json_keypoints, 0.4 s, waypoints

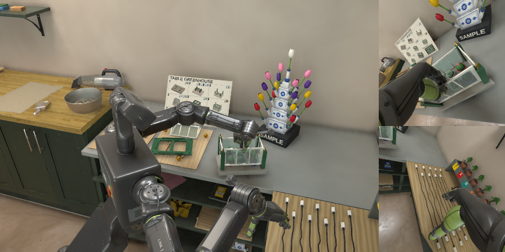R 333 -419 254, 0 0 -100, 100 0 0, 96, tips 15 -12 123, 21 106 124, 4 106 125, -13 107 122, -28 104 102. L 609 77 151, 1 7 -100, -41 -91 -7, 0, tips 16 -38 124, 24 -53 125, 6 -53 126, -10 -43 56, -22 -42 51. Base. Camera -181 -924 1065, 38 76 -53, 89 -45 -1
{"right": {"points": [333.4, -419.2, 374.0, 275.2, -419.2, 254.1, 391.2, -419.1, 253.9], "thumb": [15.0, -12.1, 123.1], "index": [21.1, 105.7, 124.2], "middle": [4.0, 106.3, 125.3], "ring": [-12.5, 106.7, 121.6], "little": [-28.1, 104.4, 102.2]}, "left": {"points": [608.2, 68.1, 270.5, 605.3, 68.0, 150.1, 613.5, 86.2, 151.5], "thumb": [15.5, -38.4, 124.0], "index": [24.4, -52.5, 125.5], "middle": [6.3, -52.9, 125.6], "ring": [-9.9, -42.9, 55.9], "little": [-22.0, -42.2, 50.8]}, "base": [0.0, 0.0, 0.000]}

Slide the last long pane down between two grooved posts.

{"right": {"points": [333.3, -419.2, 374.1, 275.0, -419.1, 254.2, 391.0, -419.1, 253.9], "thumb": [14.9, -12.0, 123.1]}, "left": {"points": [608.3, 68.1, 247.7, 605.5, 67.9, 127.3, 613.7, 86.1, 128.7], "thumb": [17.1, -50.5, 119.9], "index": [22.1, -46.0, 122.6], "middle": [5.7, -46.1, 122.3], "ring": [-10.0, -43.1, 55.9], "little": [-21.7, -42.2, 50.7]}}
